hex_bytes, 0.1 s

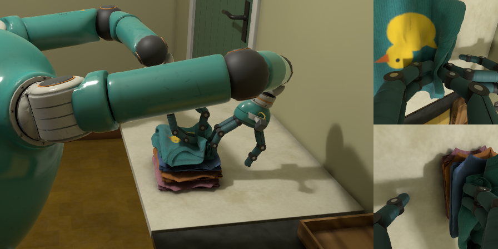R 146 578 1110, -37 93 -8, -91 -38 -15, 84, tips 0 -51 145, 12 50 147, -12 50 146. L 55 530 1114, 49 87 3, 86 -49 14, 4, tips 0 11 145, 12 -10 146, -12 -10 146. Base. Camera 1418, 2 41 91, 100 -6 0

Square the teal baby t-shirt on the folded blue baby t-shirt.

8007FF7FA8027FB80E5728008008008007F38018008008008008008007FF8077F4FFF8007DB7F380081E7F48008287F9800800800
